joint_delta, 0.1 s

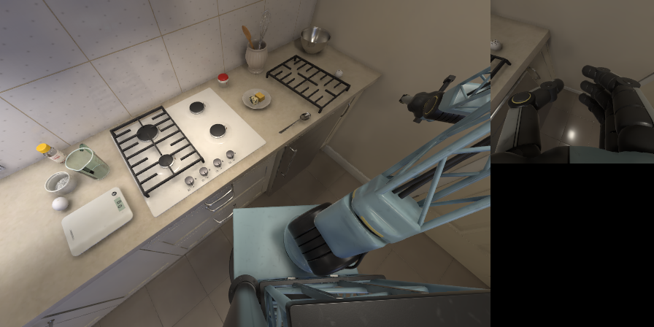R joints 67 22 17 122 -26 -18 101, 567 -557 163, 66 -49 -58, -60 -80 0, 30, tips 0 -28 176, 30 26 178, 0 25 178, -30 25 178. Torso joints 486. Base. Camera 6 200 713, 49 -2 -87, -5 -100 0

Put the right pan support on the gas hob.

R501500501500499499500500t500500500i500500500m500500500r500500500 B502500566
